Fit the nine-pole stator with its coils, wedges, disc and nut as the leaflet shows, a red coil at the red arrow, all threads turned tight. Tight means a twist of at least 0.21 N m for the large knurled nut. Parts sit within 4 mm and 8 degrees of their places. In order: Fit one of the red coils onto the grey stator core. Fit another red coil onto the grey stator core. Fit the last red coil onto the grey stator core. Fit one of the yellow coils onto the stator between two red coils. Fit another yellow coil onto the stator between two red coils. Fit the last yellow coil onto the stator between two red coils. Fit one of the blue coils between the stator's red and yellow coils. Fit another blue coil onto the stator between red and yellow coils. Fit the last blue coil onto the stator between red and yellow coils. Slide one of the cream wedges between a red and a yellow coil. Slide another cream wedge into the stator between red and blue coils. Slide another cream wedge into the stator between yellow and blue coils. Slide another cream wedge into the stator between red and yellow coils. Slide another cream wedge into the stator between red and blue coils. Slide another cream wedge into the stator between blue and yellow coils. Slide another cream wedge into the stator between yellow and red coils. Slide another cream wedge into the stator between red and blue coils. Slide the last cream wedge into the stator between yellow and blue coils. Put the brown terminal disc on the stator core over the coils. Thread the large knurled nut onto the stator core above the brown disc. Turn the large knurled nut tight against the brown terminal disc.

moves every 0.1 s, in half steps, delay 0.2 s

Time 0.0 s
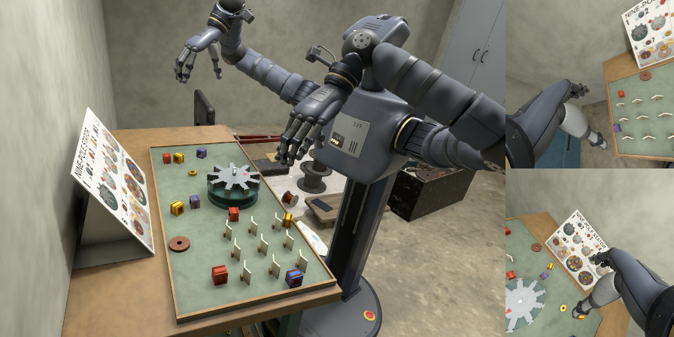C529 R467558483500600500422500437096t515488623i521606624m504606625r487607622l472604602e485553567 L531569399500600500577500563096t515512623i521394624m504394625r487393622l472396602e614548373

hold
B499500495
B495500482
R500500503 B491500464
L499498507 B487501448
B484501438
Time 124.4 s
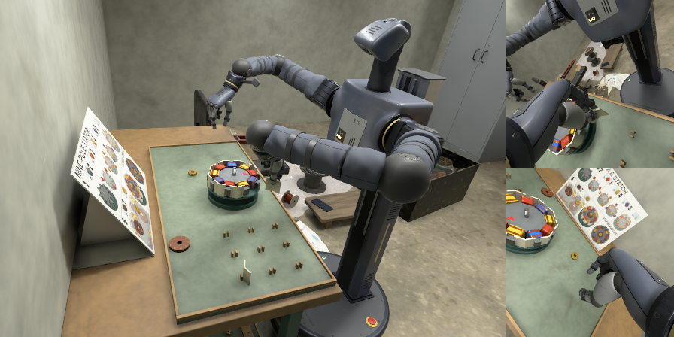C529 R478613534500600500427500431020t515522624i515572626m506544574r490540566l479539559e533572622 L524619453506599511451513414000t515459624i523447625m506447625r490458556l478458551e566572387

L477500564503582497500e407504615
L475502562501582498500e421494624
L479506558500576497500e434498624
L481508552500566497500e455484613
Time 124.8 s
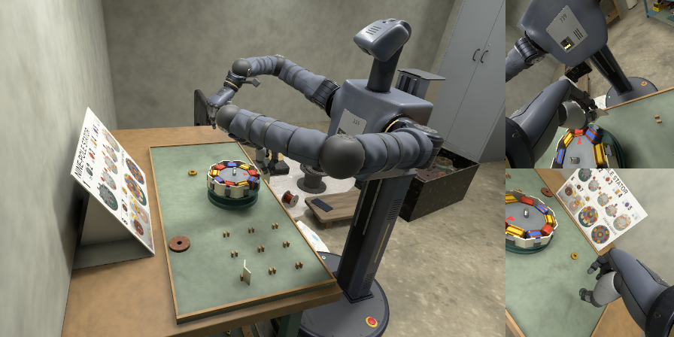C529 R478613535500600500427500431020t515522624i515572626m506544574r490540566l479539559e533572622 L519618467515599508410516459000t515459624i523447625m506447625r490458556l478458551e546572411

L490512535498544499500e475476582
L495512516499524502500e489480545
L499508504e496490517
hold
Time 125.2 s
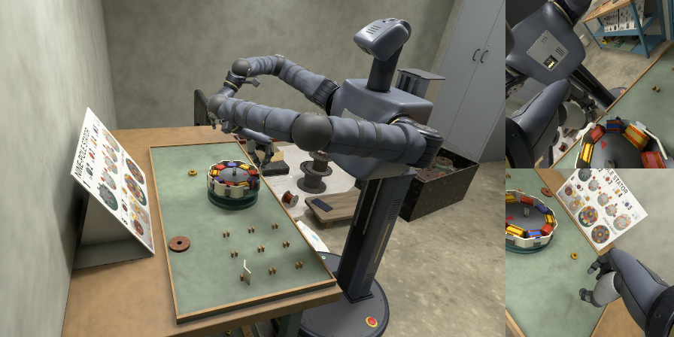C529 R478613535500600500427500431020t515522624i515572626m506544574r490540566l479539559e533572622 L516621477518598500402518498000t515459624i523447625m506447625r490458556l478458551e540569430

L500500500500500500500
L500500500
hold
L498504499498500499500e498494509
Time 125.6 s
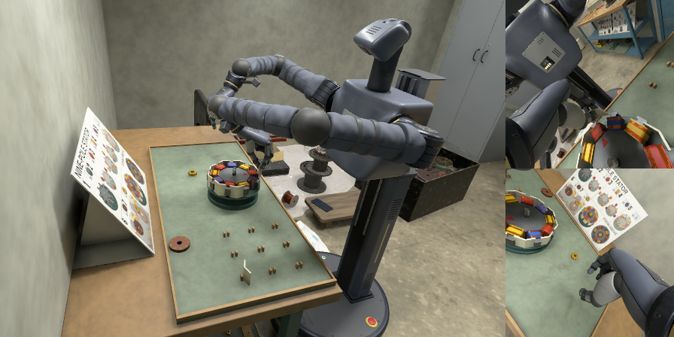C529 R478613534500600500427500431020t515522624i515572626m506544574r490540566l479539559e533572622 L516621477518598500402518501000t515459624i523447625m506447625r490458556l478458551e540569430

L497508497497502497500e497492516
L497510500
L499508502
hold
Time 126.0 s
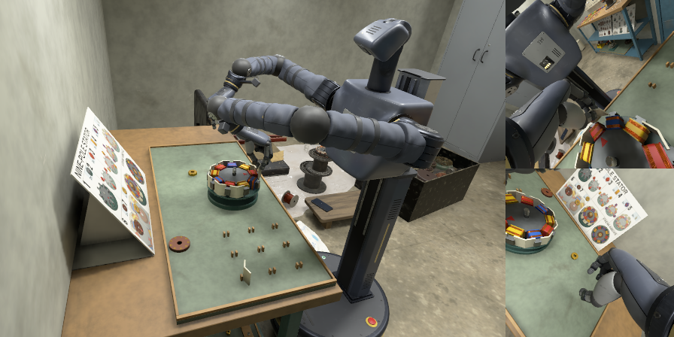C529 R478613535500600500427500431020t515522624i515572626m506544574r490540566l479539559e533572622 L515622477519598498402519501000t515459624i523447625m506447625r490458556l478458551e539568432

L500502497
hold
L500502500499500502500
L503506500498500506500
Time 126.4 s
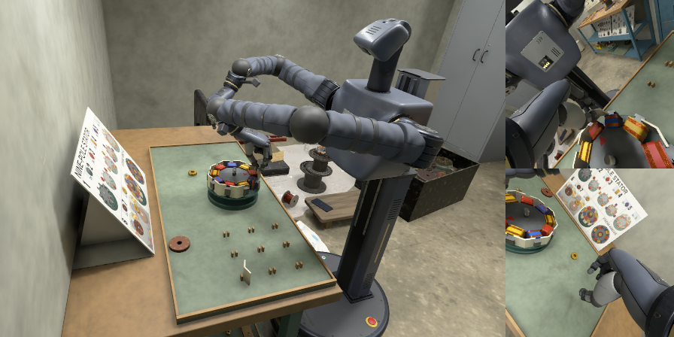C529 R478613535500600500427500431020t515522624i515572626m506544574r490540566l479539559e533572622 L515623477519598498402519501000t515459624i523447625m506447625r490458556l478458551e539568432

L507506501500500510500t501488495r500499499e504498483
L506504499
hold
hold
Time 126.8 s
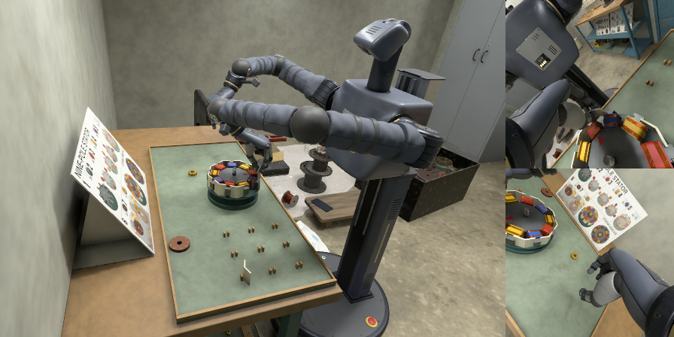C529 R478613535500600500427500431020t515522624i515572626m506544574r490540566l479539559e533572622 L516624477514599498401514501000t515459624i523447625m506447625r490457556l478458551e540568430

hold
L503504500499498504500e502504491
L503510500499496507500e501512486
L503518500501498506500
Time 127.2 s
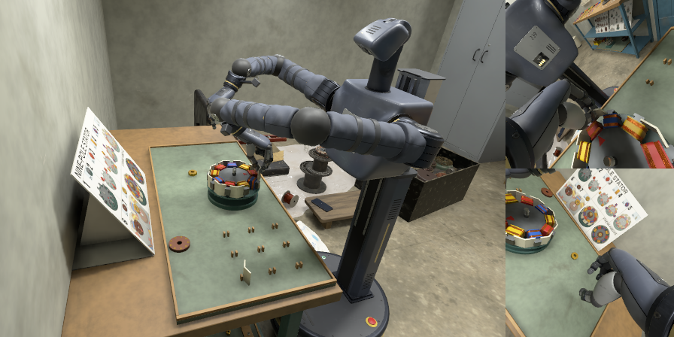C529 R478613535500600500427500431020t515522624i515572626m506544574r490540566l479539559e533572622 L516625477514599498401514501000t515459623i523447625m506447625r490457555l478458551e540568429

L501522498501500506500
L503522500
L502518501
L500510500
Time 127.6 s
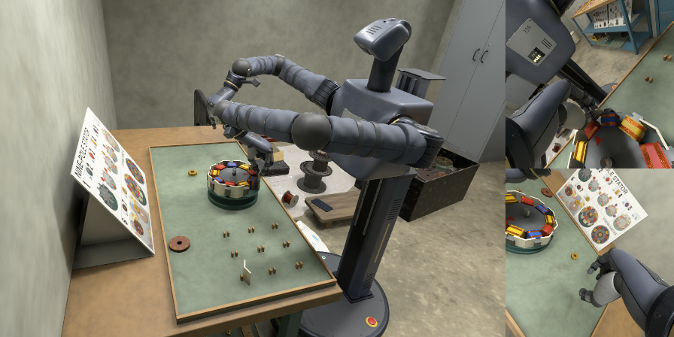C529 R478613535500600500427500431020t515522624i515572626m506544574r490540566l479539559e533572622 L516629477509600498400509500000t515459623i523448625m506447625r490457555l478458551e540571427

L500506500
hold
hold
hold
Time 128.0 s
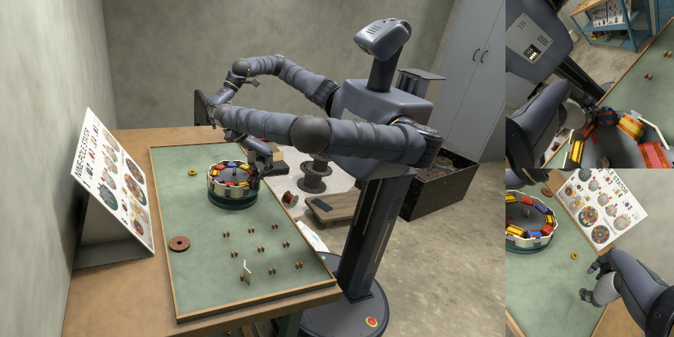C529 R478613535500600500427500431020t515522624i515572626m506544574r490540566l479539559e533572622 L516631477509600498400509500000t515459623i523448625m506447625r490457555l478458551e540572427

Lt501494498i499504499m500503499
L500502500t499500500i500501500m500501500
Lt500501500i500499500m500498500
L500500500t500503500i500497500m500497500
L500490500t500503500i500495500m500496500
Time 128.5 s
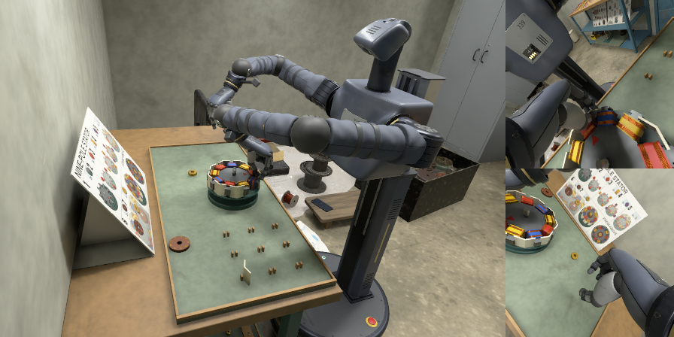C529 R478613535500600500427500431020t515522624i515572626m506544574r490540566l479539559e533572622 L516631477509600498400509500000t515460624i523447626m506447625r490457555l478458551e540572427

L500476497500498500500t500507500i500491500m500493500r500501502l500501501
L500468487500488500500r500502506l501502505e508480483
L498470473500472500500i500496499r500501504l500501504e515478466
L496482453500448500500i500499500r500503504l501502504e528486433
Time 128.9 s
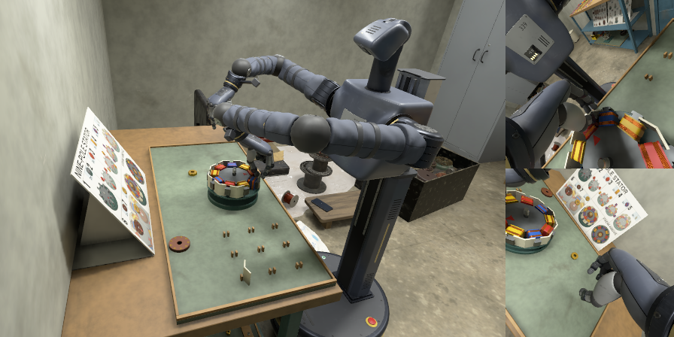C529 R478613535500600500427500431020t515522624i515572626m506544574r490540566l479539559e533572622 L516628476509600498400509498010t514465624i523440626m506441625r490458557l478459551e541570426

L494494434500428503500m500499500r500501505l500501504e542494406
L495500424500418503500l501501504e558496393
L494502421500414503500t500501501r500499503e567498395
L494504421499412502500r500500502e575498401
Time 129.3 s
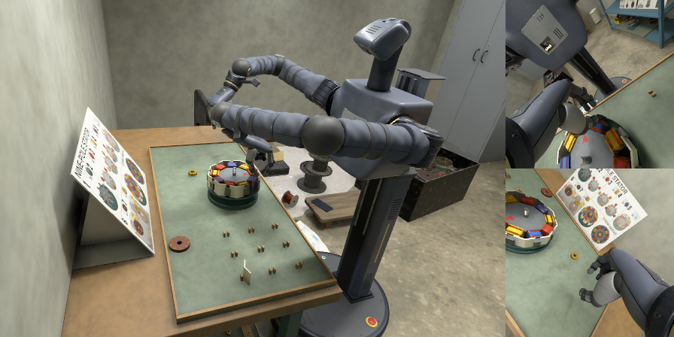C529 R478613535500600500427500431020t515522624i515572626m506544574r490540566l479539559e533572622 L515625465508600502410508457015t515468624i523437626m506438625r490460563l479461557e549568408

L495508424499412502500e584496408
L495512424499412502500e590498416
L496514422499414502500e593498426
L494514421499414502500e594494437
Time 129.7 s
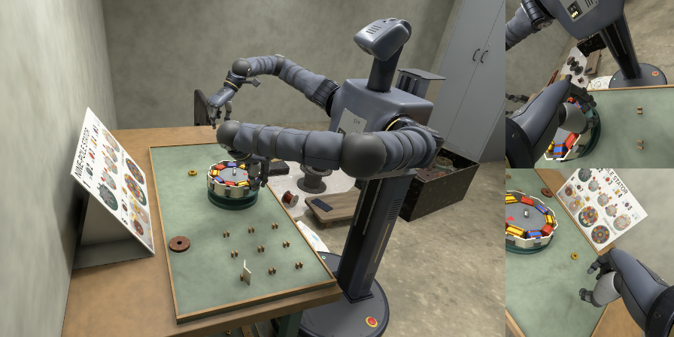C529 R478613535500600500427500431020t515522624i515572626m506544574r490540566l479539559e533572622 L513626449504600505455506411016t514469625i523437626m506438625r490460566l479461559e567567387

L493514423499412502500e594494447
L493514425497412500500e588494458
L495514424497414500500e582488468
L495514424497414500500e574494475
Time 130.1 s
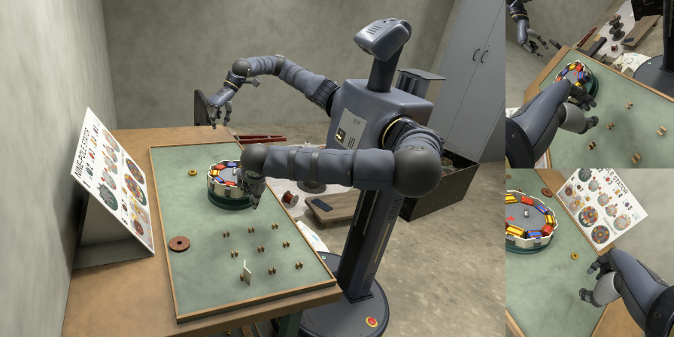C529 R478613534500600500427500431020t515522624i515572626m506544574r490540566l479539559e533572622 L512630432500600505520505402016t514469625i523438626m506438625r490460566l479461559e586566376

L493514425497412500500e569504478
L493514425498414499500e557508484
L492514427498416499500e543498491
L492514430497418497500e529494495
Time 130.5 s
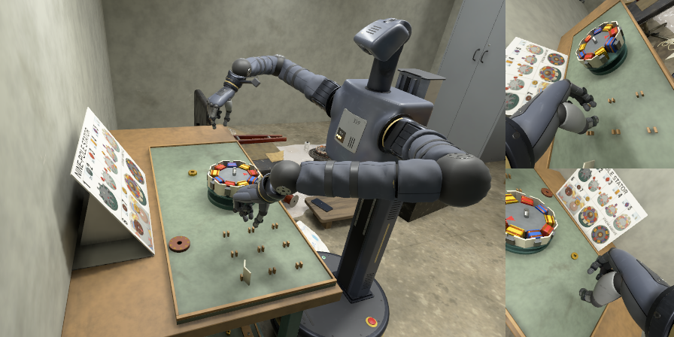C529 R478613535500600500427500431020t515522624i515572626m506544574r490540566l479539559e533572622 L510633415498600503575503434016t514469625i523438626m506438625r490460566l479461559e601566371

L491512434497422497500e517508495
L491512434497422497500e515528491
L492514430497420497500e502528494
L493512438498432499500e490514500
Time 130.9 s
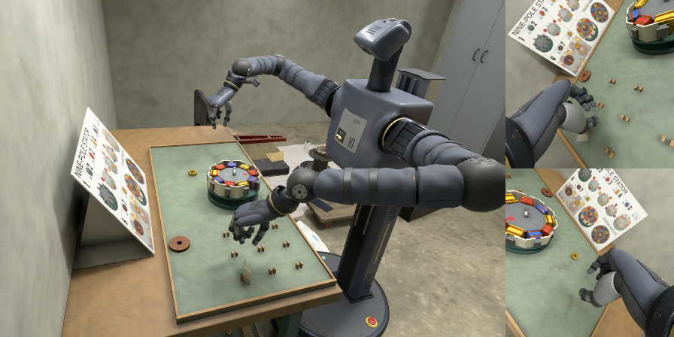C529 R478613535500600500427500431020t515522624i515572626m506544574r490540566l479539559e533572622 L508636401499600501599501488016t514469625i523438626m506438625r490460566l479461559e606568369

L494508457498452499500e489502501
L498504478498472499500
L499502492
hold
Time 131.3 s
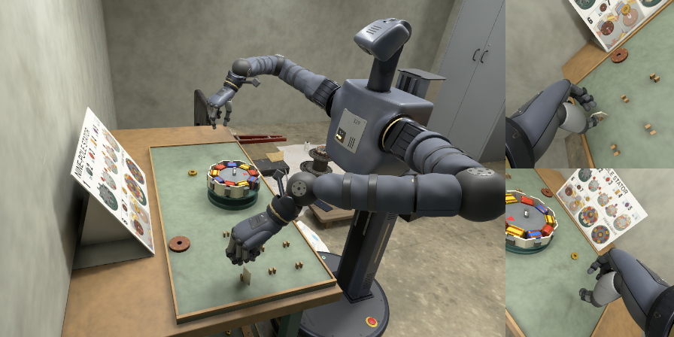C529 R478613534500600500427500431020t515522624i515572626m506544574r490540566l479539559e533572622 L507638389499600501595500531016t514469625i523438626m506438625r490460566l479461559e604570369

L500500500498500499500
L500500500
Lt501498500i500502500
L501510498t501494500i500506500m501504501
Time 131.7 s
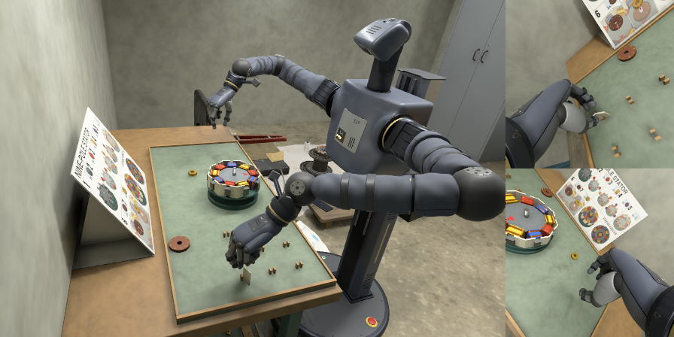C529 R478613534500600500427500431020t515522624i515572626m506544574r490540566l479539559e533572622 L507638389500600500594500533016t514469625i523438626m506438625r490460566l479461559e604570369

L503524497
L503528497t500494500i500506500m500505500
L500522497t500494500i500506500m500506500
L500512500t500494500i500506500m500506500
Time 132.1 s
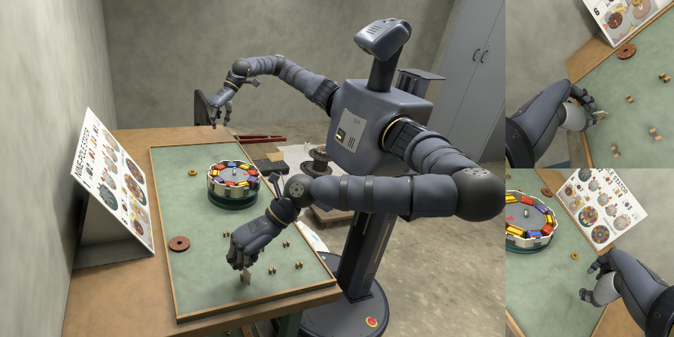C529 R478613535500600500427500431020t515522624i515572626m506544574r490540566l479539559e533572622 L507641388500600500594500533007t515463625i523443626m507441626r490460566l479461559e604572369

Lm500506499
Lt500494498i499504498m500502498
Lt501489495i498506497m499503497r500499498l500499498
Lt502483493i498507496m499505496r500500497l500500497
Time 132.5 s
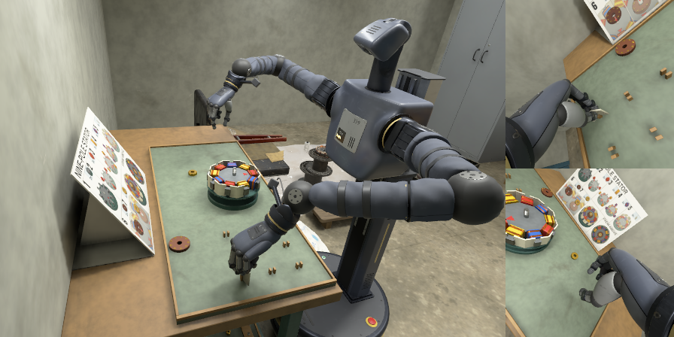C529 R478613535500600500427500431020t515522624i515572626m506544574r490540566l479539559e533572622 L507643388500600500594500533000t515460626i524447626m507447626r490460566l479461559e603572369

Lt502485494l501500497
L500490500i498508497m500506497r500500497l501500497
L500476500r500500497
L499450504500508500500r500500497l500500498
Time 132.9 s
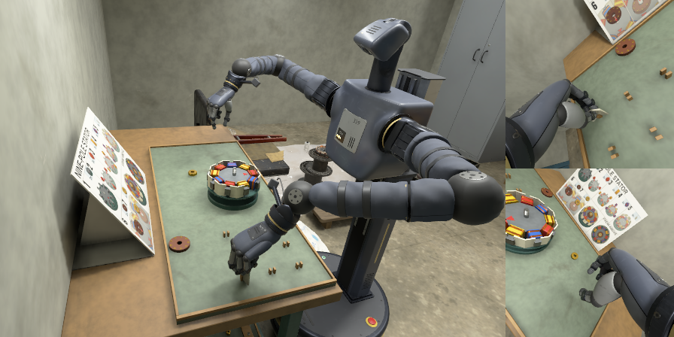C529 R478613535500600500427500431020t515522624i515572626m506544574r490540566l479539559e533572622 L507643388500600500594500533000t515458624i524447625m506446625r491460563l479461556e603572369

L501424511500520500500r500500497l500500498e516472503
L503412525500542500500
L503416541500566500500r500499497l500499498
L503436551499580502500
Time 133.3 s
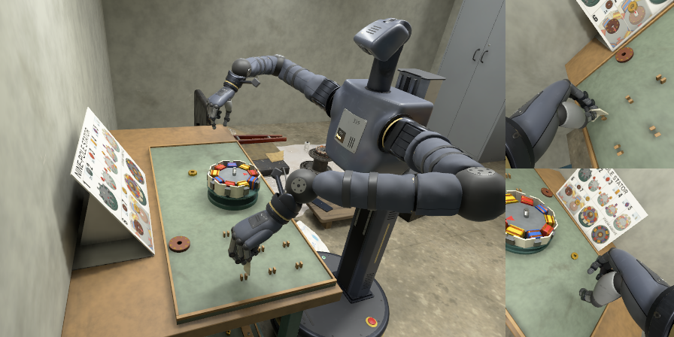C529 R478613534500600500427500431020t515522624i515572626m506544574r490540566l479539559e533572622 L507631390500600500597500523000t515458624i523447626m507446625r491460559l479461553e607567369

L503464554500588503500
L502486555502592501500m499506498r499499499l500499499
L500498557503592500500
L502502558503592500500e447510509
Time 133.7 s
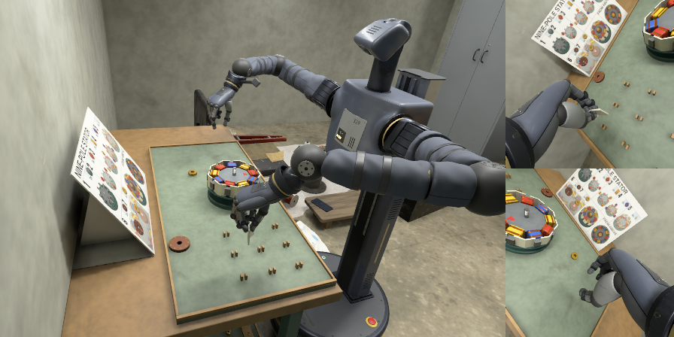C529 R478613535500600500427500431020t515522624i515572626m506544574r490540566l479539559e533572622 L508619401499600500593501464000t515458624i523447626m507446625r491459557l479460552e606568369

L503502557502592501500t503486495r500498499l500499500
L503500557502592501500
L503502557503592500500
L500502557503592500500e414508534
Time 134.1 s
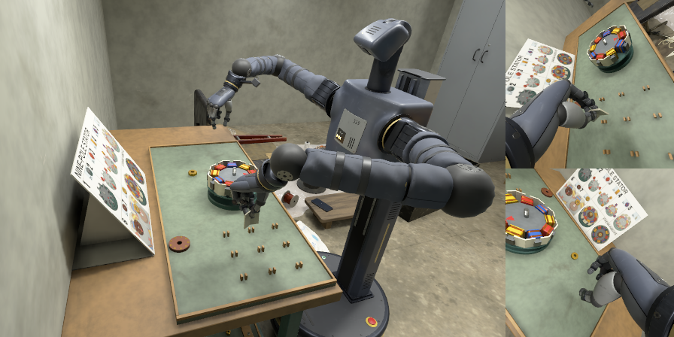C529 R478613535500600500427500431020t515522624i515572626m506544574r490540566l479539559e533572622 L509619413498600501549502413000t515458624i523447626m506446625r490458556l478459551e593571372

L500502557503592500500e409504543
L502500558501592498500e407504551
L503500557501592498500e412502558
L502502555501590498500e415500565
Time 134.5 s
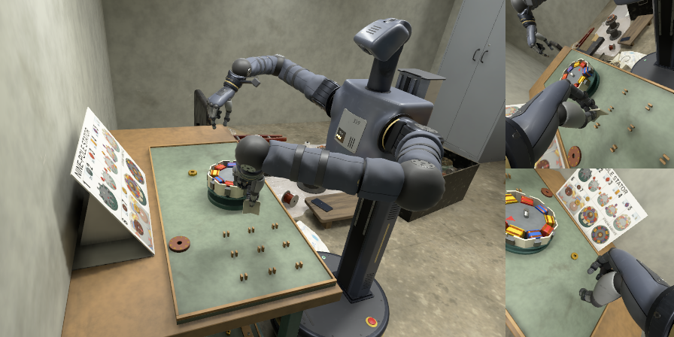C529 R478613534500600500427500431020t515522624i515572626m506544574r490540566l479539559e533572622 L509619425500600504482504402000t515458624i523447626m506446625r490457556l478458551e574573381

L502500555501590498500e421500570
L502500558500592500500e427494575
L502500558500592500500e436490577
L502500558500590497500e445474581
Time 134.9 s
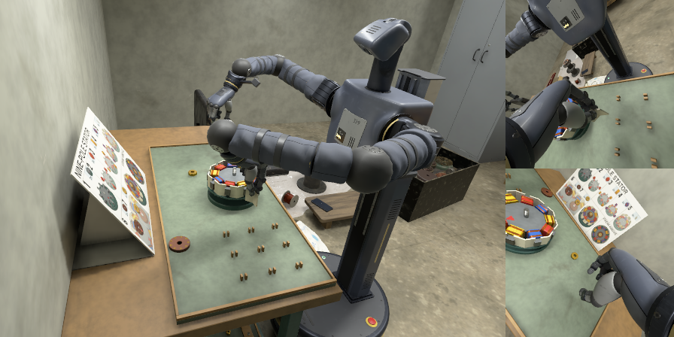C529 R478613534500600500427500431020t515522624i515572626m506544574r490540566l479539559e533572622 L510619438504600504424505435000t515458624i523447626m506446625r490457556l478458551e557572396

L502500558500590497500e450450591
L502500558498590499500e466430593
L505498558500590500500e474430592
L505500555501586498500e482452580
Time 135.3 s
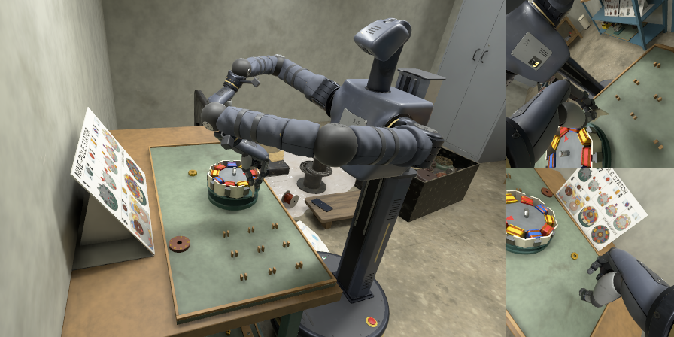C529 R478613534500600500427500431020t515522624i515572626m506544574r490540566l479539559e533572622 L511620450506600500400506498000t515458624i523447626m506446625r490457556l478458551e546563415

L504504549498580499500e486472566
L502508535498560499500e491488544
L501510521500536500500
L501508508500516500500
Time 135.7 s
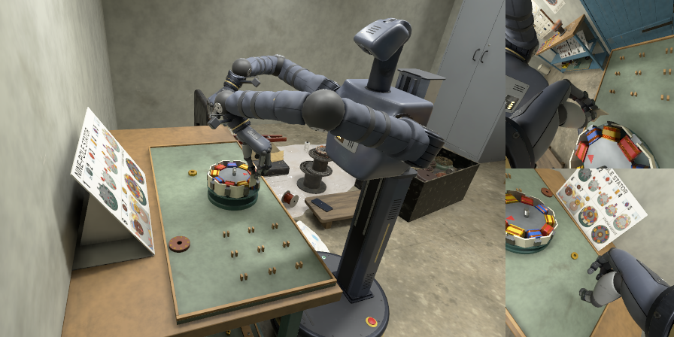C529 R478613535500600500427500431020t515522624i515572626m506544574r490540566l479539559e533572622 L512620461506600495417508556000t515458624i523447626m506446625r490457556l478458551e543556429

L500504503
hold
hold
L499504502503494500500
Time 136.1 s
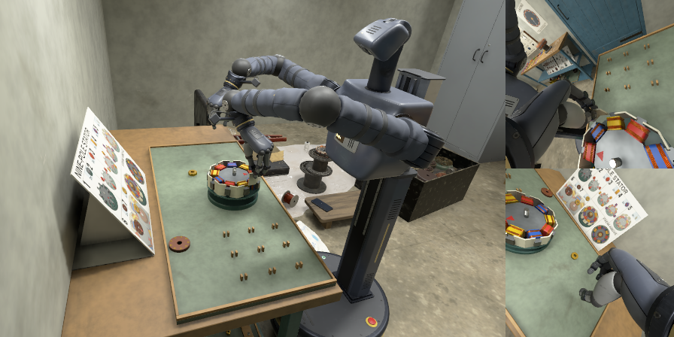C529 R478613534500600500427500431020t515522624i515572626m506544574r490540566l479539559e533572622 L512621463506600495424508565000t515458624i523447626m506446625r490457556l478458551e543556430

L496508502503488500500
L497508500503490500500
L500506500
L500504500
